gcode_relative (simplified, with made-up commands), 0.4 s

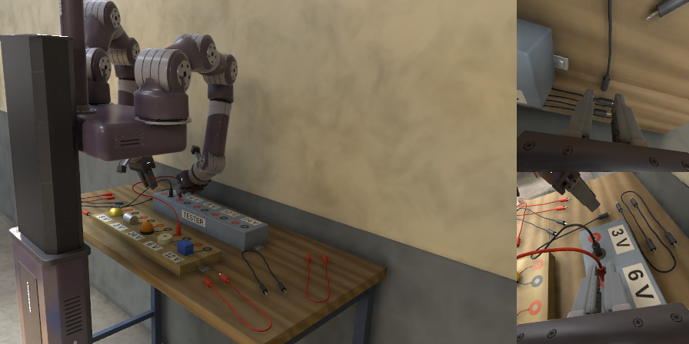R 323 103 919, 8 80 -59, 99 -12 -3, 11. L 338 318 886, 42 4 -91, -10 100 0, 27. Base. Camera -514 -1049 1348, 70 67 -25, 70 -71 5

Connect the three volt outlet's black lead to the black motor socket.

T1 G91 G1 X0.3 Y-0.5 Z-10.1 A0.0 B0.0 C0.0 S0.0
T2 G91 G1 X7.8 Y3.0 Z-20.1 A0.5 B-6.8 C-0.5 S24.0
